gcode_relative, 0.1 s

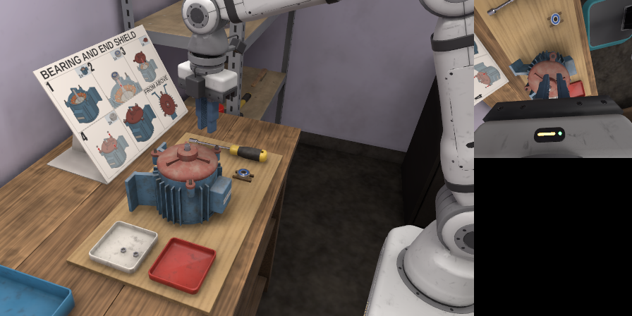R 572 47 214, -1 0 -100, -99 15 1, 14. Camera 227 622 602, 35 -74 -57, -89 -46 5

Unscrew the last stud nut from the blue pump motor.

G91 G1 X-1.4 Y-5.3 Z-7.8 A0.4 B-0.2 C-2.4 S14.1
